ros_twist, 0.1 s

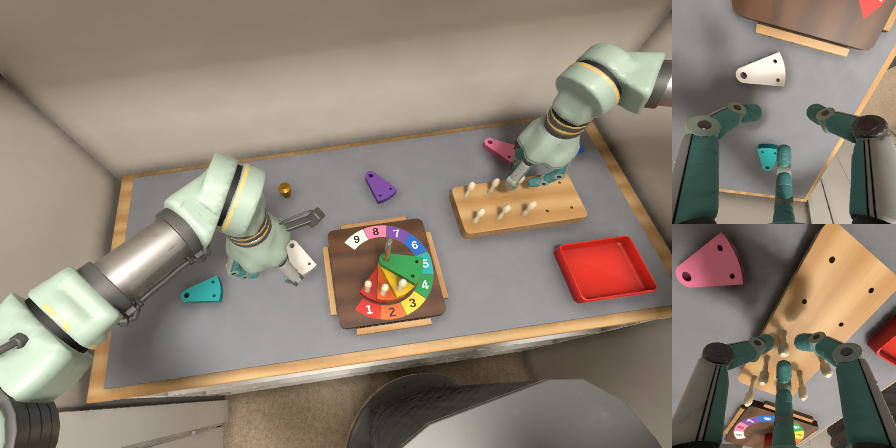R 543 -287 83, 0 0 -100, -99 17 0, 27, tips 0 -21 147, 19 11 147, -19 11 146. L 512 222 118, 0 0 -100, -84 -54 0, 55, tips 0 36 146, 31 -18 146, -31 -18 146. Base. Camera 284 151 683, 43 -9 -90, -30 -95 -5

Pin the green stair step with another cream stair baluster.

right_twist: {linear: {x: 0.000, y: 0.000, z: 0.000}, angular: {x: 0.00, y: 0.00, z: 0.00}}
right_gripper: {position: 0.021}
right_thumb: {thumb_x: 0.000, thumb_y: -0.027, thumb_z: 0.020}
right_index: {index_x: 0.029, index_y: 0.020, index_z: 0.020}
right_middle: {middle_x: -0.022, middle_y: 0.009, middle_z: 0.020}
left_twist: {linear: {x: 0.000, y: 0.000, z: 0.000}, angular: {x: 0.00, y: 0.00, z: 0.00}}
left_gripper: {position: 0.055}
left_thumb: {thumb_x: 0.000, thumb_y: 0.000, thumb_z: 0.000}
left_index: {index_x: 0.000, index_y: 0.000, index_z: 0.000}
left_middle: {middle_x: 0.000, middle_y: 0.000, middle_z: 0.000}
cmd_vel: {linear: {x: 0.000, y: 0.000}, angular: {z: 0.00}}
